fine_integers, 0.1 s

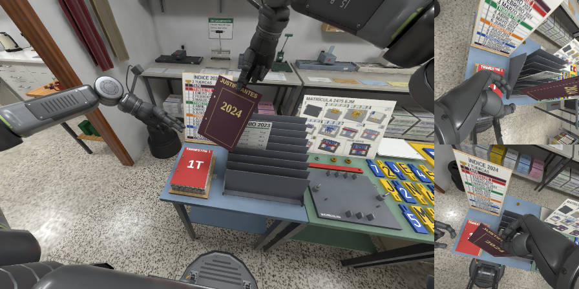R 514 6 414, -38 35 -86, 88 -16 -46, 0, tips 16 41 124, 24 54 125, 7 53 125, -10 42 56, -22 41 51. L 456 205 280, -31 -89 -34, -72 -1 69, 33, tips 15 -23 125, 23 -71 125, 6 -71 126, -10 -40 66, -21 -39 59. Base. Head 8 45. Camera 74 14 601, 70 10 -71, 14 -99 0
51355,584,41360,-20510,-16019,1223,0,1559,4080,12435,2414,5396,12490,724,5291,12519,-1011,4231,5605,-2172,4140,5115,45571,20516,27962,16487,-9922,2714,3319,1532,-2276,12482,2342,-7092,12493,606,-7099,12554,-1031,-4002,6598,-2132,-3926,5941,0,0,0,1406,7861

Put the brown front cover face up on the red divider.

48257,2840,37820,-19774,-14633,1667,0,1731,6266,11498,2171,4474,12114,556,4256,11960,-1061,4183,5649,-2114,4098,5149,45566,19072,29907,15378,-10996,3019,3323,1536,-2252,12437,2346,-7097,12491,609,-7160,12508,-1037,-3991,6593,-2096,-3932,5950,-12,16,0,1402,7861
